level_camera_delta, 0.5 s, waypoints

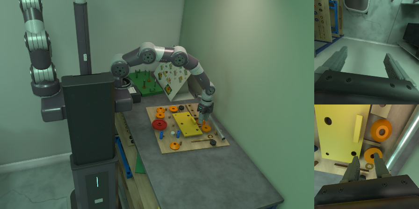R 364 996 1269, 3 100 -6, 76 1 65, 38. L -622 715 1431, 0 100 0, -95 0 -33, 94. Base. Camera 1082, 5 58 81, 100 -8 0

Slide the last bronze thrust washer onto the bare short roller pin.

R547540439497525497500 L500500499 B500500501
